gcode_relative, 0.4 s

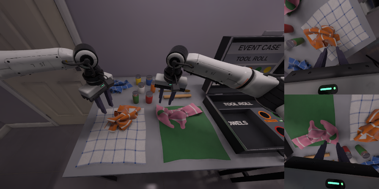R 495 -126 973, 9 -3 -100, 25 97 0, 40. L 441 174 987, 0 0 -100, -89 46 0, 38. Base. Head 0 45. Camera 151 0 1369, 71 0 -71, 0 -100 0

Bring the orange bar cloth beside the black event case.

T1 G91 G1 X12.1 Y13.1 Z-17.3 A-0.2 B-1.1 C6.7 S40.1
T2 G91 G1 X13.6 Y-12.1 Z-10.4 A-0.1 B-0.1 C10.5 S37.8
